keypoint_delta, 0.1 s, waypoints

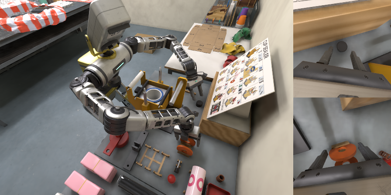R 181 706 323, 19 98 -9, 87 -21 -45, 96. L 299 688 615, 31 81 -50, -84 -1 -54, 56. Base. Camera 749, -3 74 67, 100 5 0

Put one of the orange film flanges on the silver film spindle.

R501499499533492485463510519 L499500500503502500502500501 B500500500
